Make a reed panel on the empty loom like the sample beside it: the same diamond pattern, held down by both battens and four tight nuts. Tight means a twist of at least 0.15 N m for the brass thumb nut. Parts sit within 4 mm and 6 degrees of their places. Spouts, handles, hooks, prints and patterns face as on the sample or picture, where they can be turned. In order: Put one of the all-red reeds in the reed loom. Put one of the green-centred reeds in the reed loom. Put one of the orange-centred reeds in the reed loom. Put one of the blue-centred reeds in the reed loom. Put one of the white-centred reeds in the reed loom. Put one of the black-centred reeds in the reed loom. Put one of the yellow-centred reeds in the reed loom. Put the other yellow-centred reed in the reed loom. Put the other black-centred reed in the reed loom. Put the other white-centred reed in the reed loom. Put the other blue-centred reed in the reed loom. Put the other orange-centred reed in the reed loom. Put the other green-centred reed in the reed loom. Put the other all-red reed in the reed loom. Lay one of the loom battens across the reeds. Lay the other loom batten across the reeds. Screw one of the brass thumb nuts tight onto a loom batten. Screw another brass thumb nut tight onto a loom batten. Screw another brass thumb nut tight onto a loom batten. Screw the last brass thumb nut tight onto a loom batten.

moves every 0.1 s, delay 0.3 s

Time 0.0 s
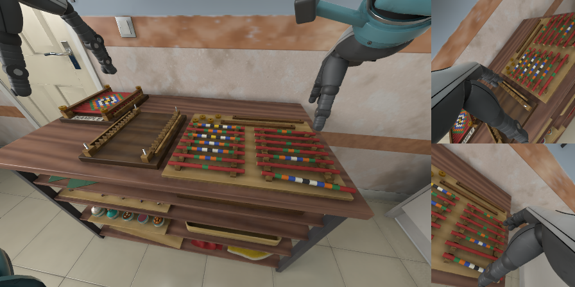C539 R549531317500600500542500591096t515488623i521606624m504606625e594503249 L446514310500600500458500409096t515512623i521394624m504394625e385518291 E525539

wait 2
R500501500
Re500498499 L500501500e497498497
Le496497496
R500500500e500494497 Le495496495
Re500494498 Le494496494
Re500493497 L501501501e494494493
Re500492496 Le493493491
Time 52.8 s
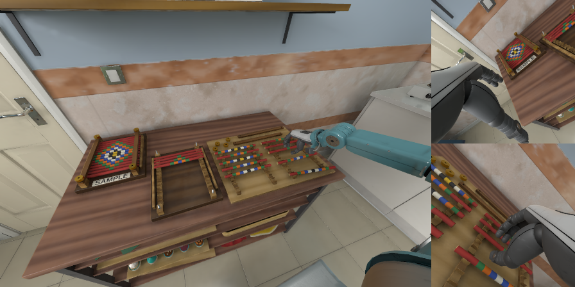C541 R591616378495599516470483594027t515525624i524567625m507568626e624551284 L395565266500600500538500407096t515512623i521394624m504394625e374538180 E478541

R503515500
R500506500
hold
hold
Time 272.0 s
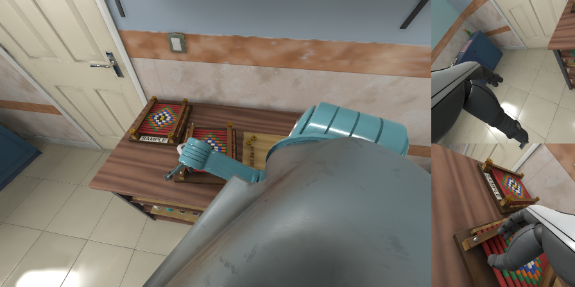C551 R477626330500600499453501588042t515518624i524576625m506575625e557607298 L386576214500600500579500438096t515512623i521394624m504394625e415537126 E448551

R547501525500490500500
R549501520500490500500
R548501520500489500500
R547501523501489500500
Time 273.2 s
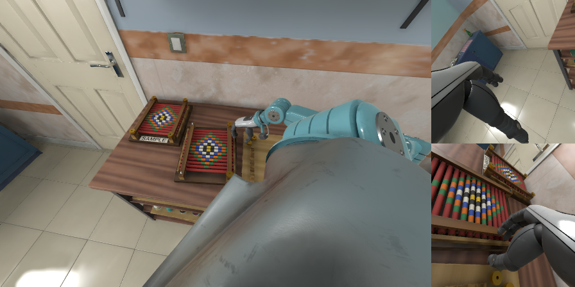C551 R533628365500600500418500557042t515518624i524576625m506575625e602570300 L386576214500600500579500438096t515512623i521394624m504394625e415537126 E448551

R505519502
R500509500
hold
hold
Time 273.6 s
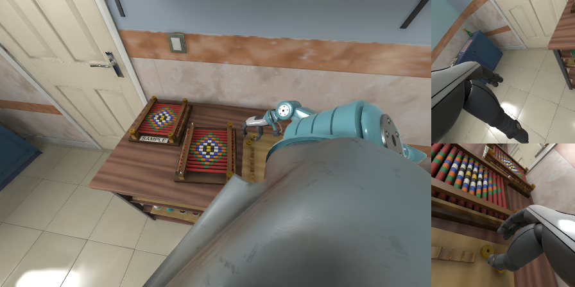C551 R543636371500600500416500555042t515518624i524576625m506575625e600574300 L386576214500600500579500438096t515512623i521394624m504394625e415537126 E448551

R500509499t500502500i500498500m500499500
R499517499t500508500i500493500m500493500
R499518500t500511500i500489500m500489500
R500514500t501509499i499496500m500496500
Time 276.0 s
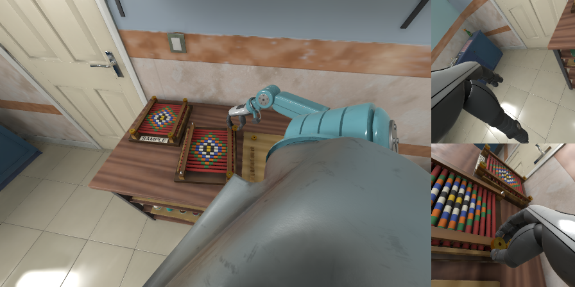C551 R517625379501600500416501554020t515529624i524564625m506564625e590570323 L386576214500600500579500438096t515512623i521394624m504394625e415537126 E448551

R446499518501499500500t502517495i499491497m500491497
R444499518m499492497
R444499517500499501500t502516495
R448501516500499501500t502515496i498492498
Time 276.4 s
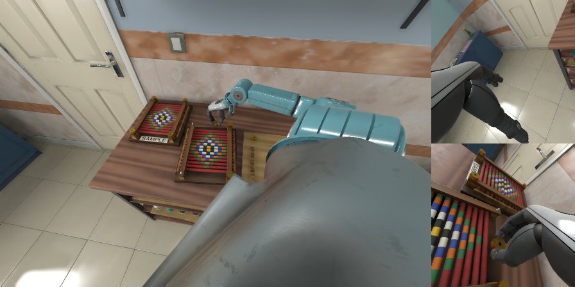C551 R495624386501600500416501554020t515529624i524564625m507564625e573572336 L386576214500600500579500438096t515512623i521394624m504394625e414537126 E448551

R460505512m500493497
R475508507
R489507503t501514496
hold
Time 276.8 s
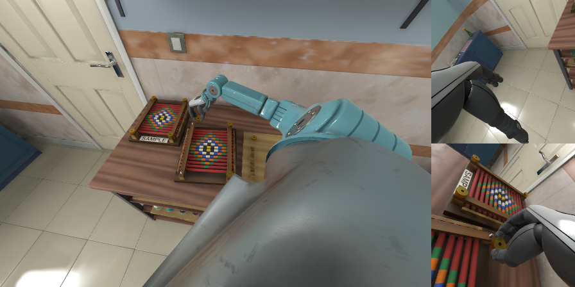C551 R473625393501600499415501552020t515529624i524564625m506564625e550579340 L386576214500600500579500438096t515512623i521394624m504394625e415537126 E448551

Ri499493498m500494498
R500500500t501513496
hold
R500501500
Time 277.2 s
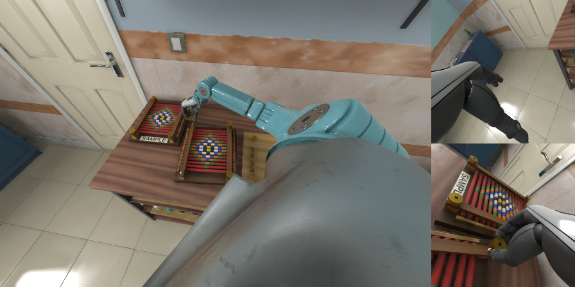C551 R469627394501600500415501552020t515529624i524564625m506564625e547580340 L386576214500600500579500438096t515512623i521394624m504394625e415537126 E448551

R501503500
R501505500t501515495i499492497m500493497
R501506501t501516495
R501506501t502517495m500492497
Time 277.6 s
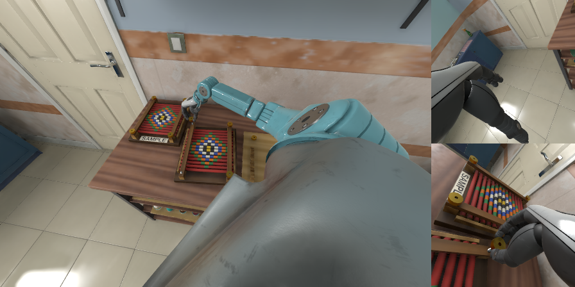C551 R469627395500600500415500552020t515529624i524564625m506564625e547580340 L386576214500600500579500438096t515512623i521394624m504394625e415537126 E448551

R501506500t502520494i498490497m500491497
R500505500t502522493i498489497m500490496
R500504500t503523492i498488496m500489495
R500504500t502522493m500489496
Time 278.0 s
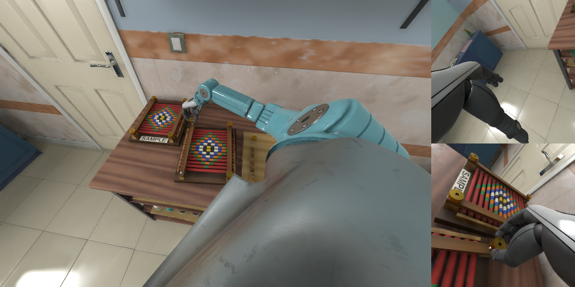C551 R469630395500600500415500552020t515529624i524564625m506564625e547581340 L386576214500600500579500438096t515512623i521394624m504394625e415537126 E448551

R500504500t502520494i498489497
R500504500500499500500t502519494m499490496
R500504500t502518495i498491498m499491497
Rt502515496i498492498m500493498
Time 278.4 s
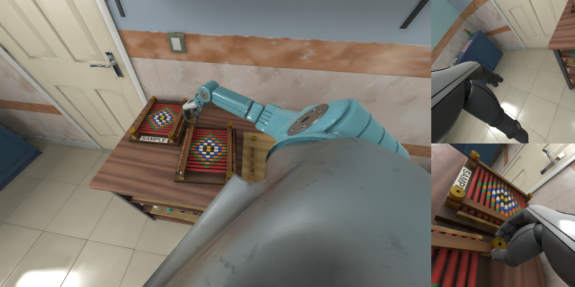C551 R469632395500600500415500552019t515529624i524564625m507564625e547581339 L386576214500600500579500438096t515512623i521394624m504394625e415537126 E448551

Rt502512497i499493498m500494498
Rt501510497i499494498m500495498
Rt501508498i499495499m500496499
Rt501507498i499496499m500497499
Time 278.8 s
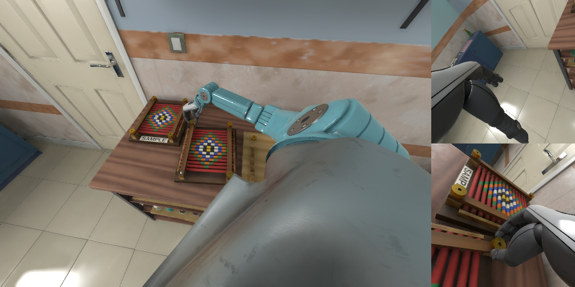C551 R469633395500600500414500552020t515529624i524564625m506564625e546581339 L386576214500600500579500438096t515512623i521394624m504394625e415537126 E448551

R500501499500513500500t501508498i499495499m500496499e497512490
R500501499500534500500t501509498m500495498
R501502498500549500500t501510497i499494498e484525479
R500502498500555500500t502511497m500494497
R500502499500558500500i499493498
R499501500500559500500t502513497i498491498m500492497
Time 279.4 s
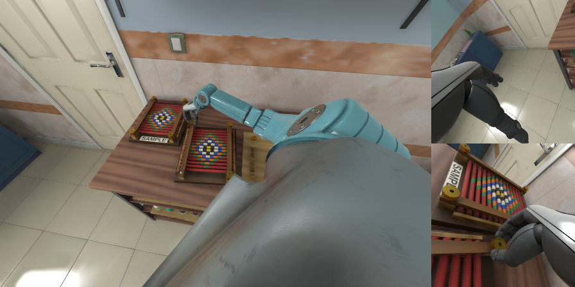C551 R469633395500600500434500575021t515529624i524564626m506565625e543588334 L386577214500600500579500438096t515512623i521394624m504394625e414537126 E448551

R499501500500548499500t502518494i498489496m500490496
R499501499500526499500t502520494
Rt503519494i498490497
hold
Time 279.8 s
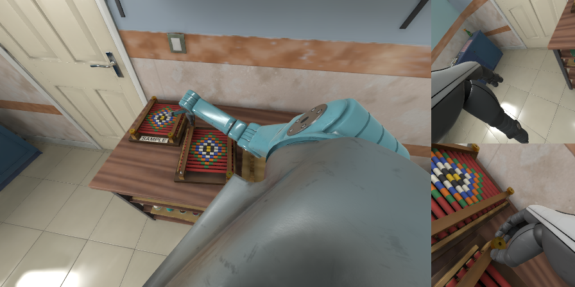C551 R469633395499600500508500600020t515529624i524564625m506564625e525593328 L386577214500600500579500438096t515512623i521394624m504394625e414537127 E448551

hold
Rt502515496i499491498m499492498
Rt501506499i500497499m500497499
R500500500t500499500i500501500m500501500
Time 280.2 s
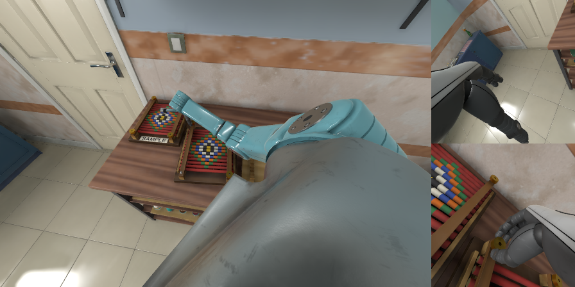C551 R469633395500600500521500598020t515529624i524564625m507564625e523593327 L386577214500600500579500438096t515512623i521394624m504394625e414537126 E448551

R497500500500499500500t500499500
R485500500500498500500t500498500i499502500m500502500
R473499498500498500500t500498500i500502500m500502500
R472499488500497500500t500496500i500504500m500502500
R482499478500496500500m500500499
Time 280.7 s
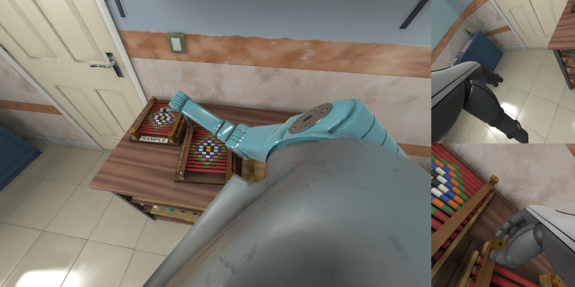C551 R467633395500600500521500598024t515528624i524566625m506568625e521592328 L386577214500600500579500438096t515512623i521394624m504394625e414537126 E448551

R498499475500496500500
R509500479500496500500t500498500i500501500m500501500
R509500492500496500500i500501500
R505500503500496500500m500501500
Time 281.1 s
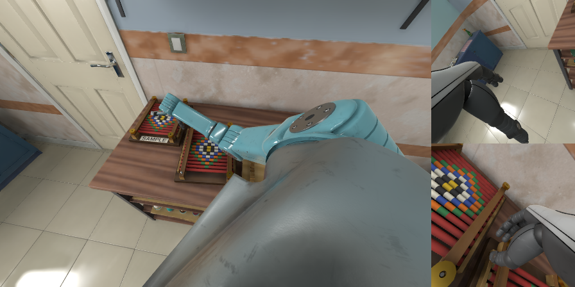C551 R460633388500600500516500599030t515524624i524570625m506569625e518593325 L386577214500600500579500438096t515512623i521394624m504394625e415537127 E448551

R501501511500496500500
R501501516500497500500m500504501
R504501517499497500500m500506502
R509501517499496500500m500507502e508494510
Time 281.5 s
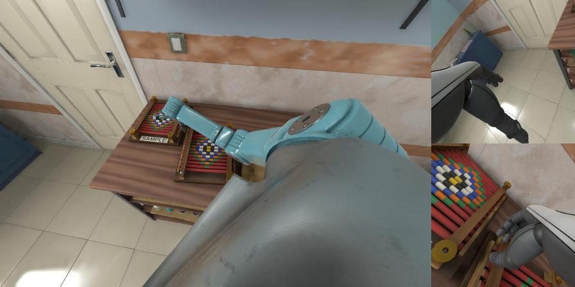C551 R462633387500600500509500600030t515523624i524570625m507567624e522595325 L386577214500600500579500438096t515512623i521394624m504394625e415537127 E448551

R517500516500496500500m499506502e516497509
R521500513500497500500m499505502e519499506
R504501505500497500500
R482500496500496500500m500498499
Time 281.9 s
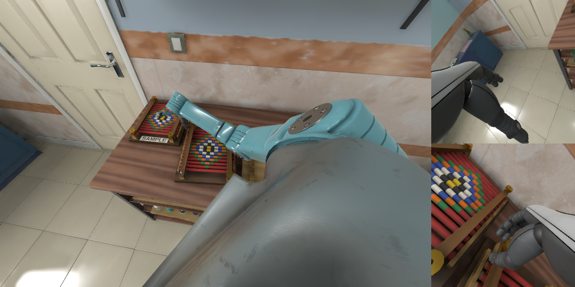C551 R465633393500600500504500600034t515523624i524571625m507573626e525593328 L386577214500600500579500438096t515512623i521394624m504394625e415537126 E448551

R477500484500496500500m500497499
R488499476500496500500m500497499
R503500475500496500500
R513500482500496500500
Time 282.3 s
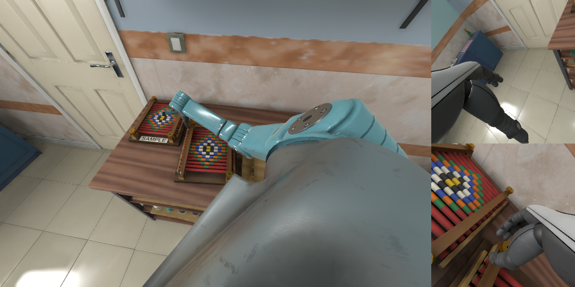C551 R462633391500600500499500600034t515523624i524571625m506573626e524593328 L386577214500600500579500438096t515512623i521394624m504394625e415537126 E448551

R511500493500496500500
R504501503500497500500
R499502511500497500500
R498501516500497500500
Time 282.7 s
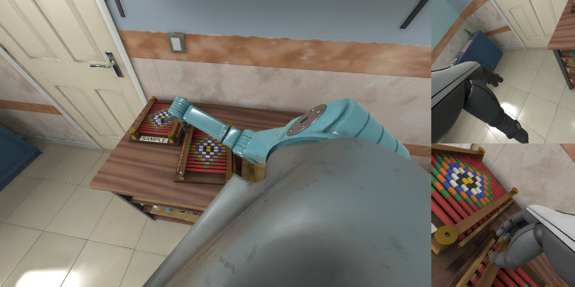C551 R464632384500600500492500600033t515523624i524571625m507571625e530596325 L386576214500600500579500438096t515512623i521394624m504394625e415537127 E448551

R501501518499496499500
R506501518500496500500m500505501
R514500518500497500500
R519500517500497500500m500504501
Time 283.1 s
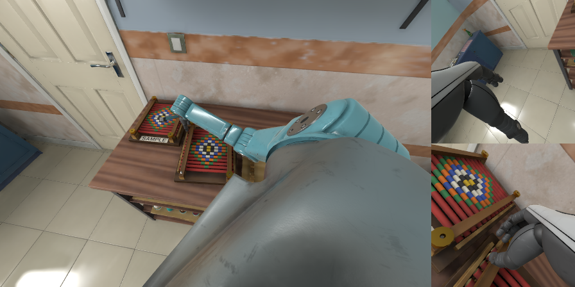C551 R463633388500600500487500599031t515523624i524571625m506567624e529594327 L386577214500600500579500438096t515512623i521394624m504394625e415537127 E448551

R504501506500497499500m499501501
R483501492500496500500m499499500
R480500480500496500500m500498500
R493500474500497500500
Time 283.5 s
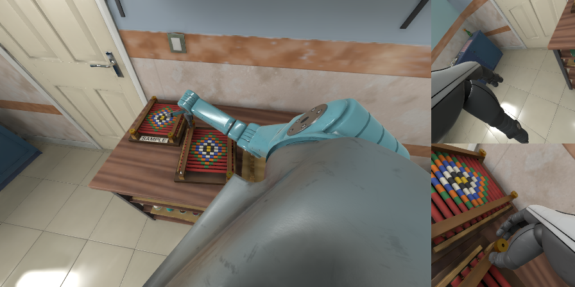C551 R467633394500600500482500598034t515523624i524571625m507573626e532593329 L386576214500600500579500438096t515512623i521394624m504394625e414537126 E448551

R509500477500497500500e520506494
R517500485500496500500
R512500496500496500500
R503500504499496500500
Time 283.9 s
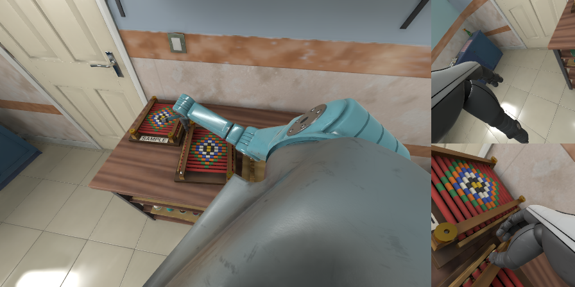C551 R463633385500600500477500597033t515523624i524571625m507571626e534595327 L386576214500600500579500438096t515512623i521394624m504394625e415537127 E448551

R497501511499496500500
R495501515500497500500m499502500
R497501517500497500500
R502500518500496500500m499505501
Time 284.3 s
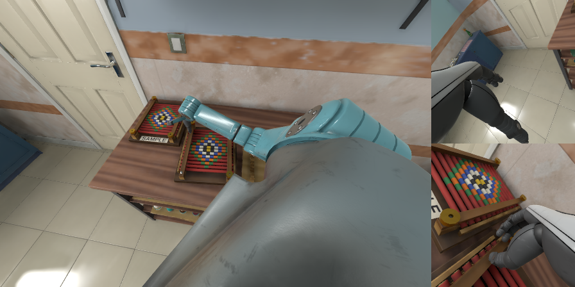C551 R465633385500600500470500595031t515523624i524571625m507568625e537595328 L386577214500600500579500438096t515512623i521394624m504394625e415537127 E448551

R511500521500496500500
R515500521500497500500m499505501
R502500506500497500500
R485500489500497500500m500499500
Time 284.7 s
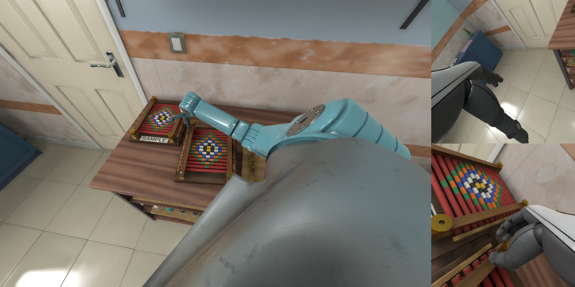C551 R466633391500600500465500594033t515523624i524571625m507573626e537592330 L386577214500600500579500438096t515512623i521394624m504394625e415537127 E448551

R485500476500496500500m501498500
R499500473500496500500
R513500479500496500500
R519500489500496500500
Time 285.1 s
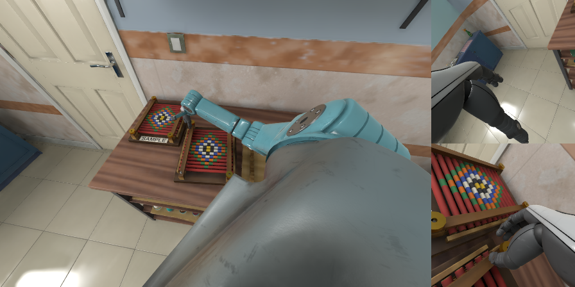C551 R463633389500600500460500592033t515523624i524571625m506573626e537592330 L386577214500600500579500438096t515512623i521394624m504394625e415537127 E448551

R512500498500496500500
R502500504500496500500m500499500
R496501510500497499500
R492501513500497500500m499501500
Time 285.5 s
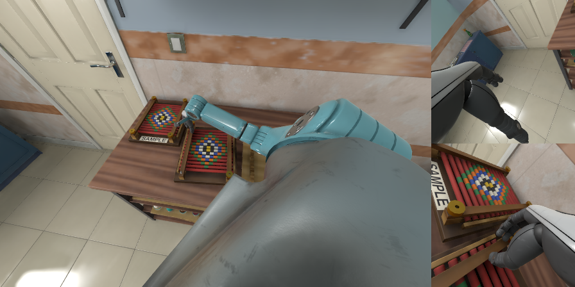C551 R468633383500600500455500589033t515523624i524571625m507572626e544594328 L386577214500600500579500438096t515512623i521394624m504394625e414537127 E448551

R494501516500497500500
R498501518500496500500m499505501
R506501522500496500500m499506501
R513502523500497500500m499505501
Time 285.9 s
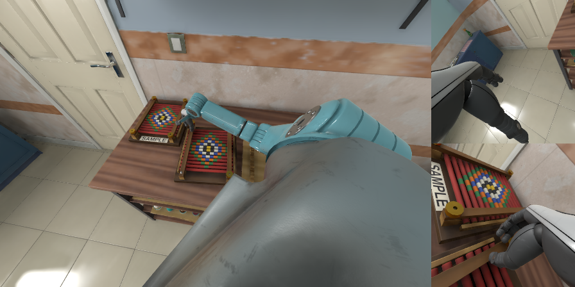C551 R466633387500600500450500587031t515523624i524571625m506567624e542592330 L386577214500600500579500438096t515512623i521394624m504394625e415537127 E448551

R512502516
R505500507m500499500
Rm501498500
hold
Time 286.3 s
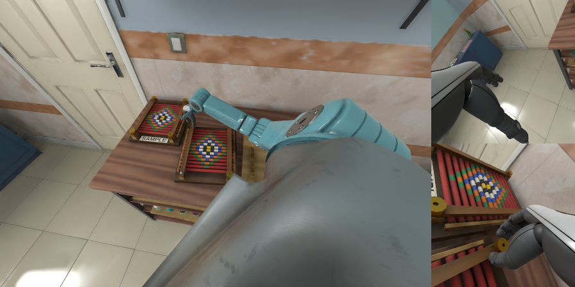C551 R469633394500600500446500584034t515523624i524571625m506573626e542589332 L386576214500600500579500438096t515512623i521394624m504394625e414537126 E448551

hold
R489500490500499499500m500499500
R480499480500498499500
R486498474500497500500
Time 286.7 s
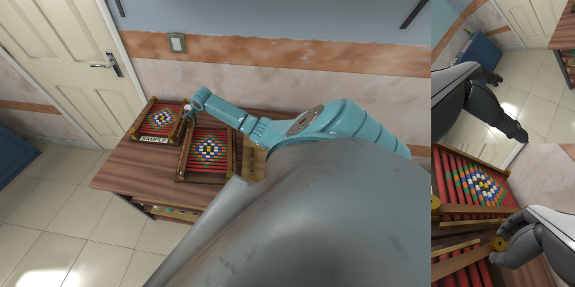C551 R469633395500600500446500584033t515523624i524571625m507572626e542589333 L386577214500600500579500438096t515512623i521394624m504394625e415537126 E448551

R502499475500498500500
R516500481499498500500
R520500491499498500500
R512500500500498500500
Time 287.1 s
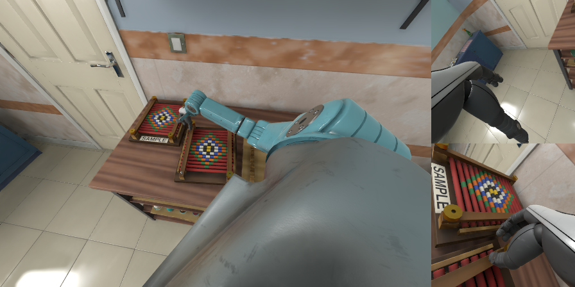C551 R465633385500600500444500583033t515523624i524571625m506571626e543592330 L386577214500600500579500438096t515512623i521394624m504394625e415537127 E448551

R501500505500498500500
R493500509500498500500
R490500512500498500500
R491501515500498500500m500504501
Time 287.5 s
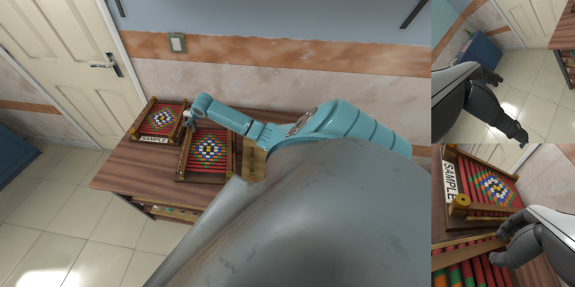C551 R470633384500600500441500581032t515523624i524571625m507569625e548592330 L386577214500600500579500438096t515512623i521394624m504394625e415537127 E448551

R495501517500498500500m500505501
R503500521500498500500m499505501
R507500522500498500500m499504501
R499500506500498500500
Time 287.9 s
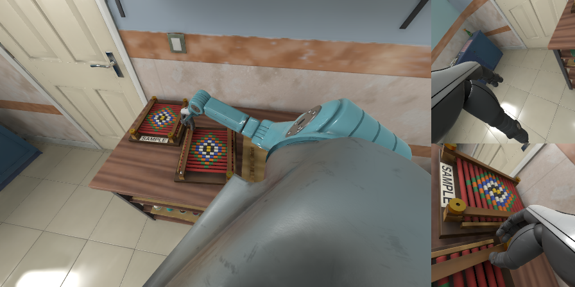C551 R466633388500600499438500579032t515523624i524571625m507569625e543590332 L386577214500600500579500438096t515512623i521394624m504394625e415537127 E448551

R488500485500498500500m500499500
R493500474501498500500
R506500474500498500500m500498499
R518500483500498500500e525499497
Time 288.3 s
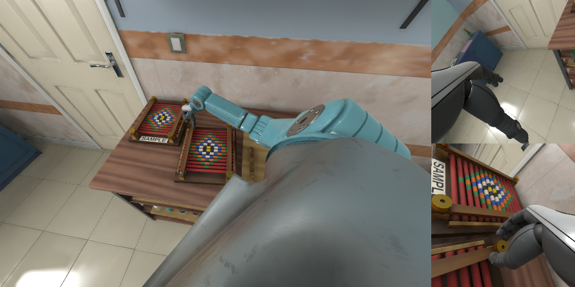C551 R465633390500600499436501577034t515523624i524571625m506573626e542589333 L386577214500600500579500438096t515512623i521394624m504394625e414537126 E448551

R520500494500498500500
R512500501500497500500
R501500505
R493501508499498499500
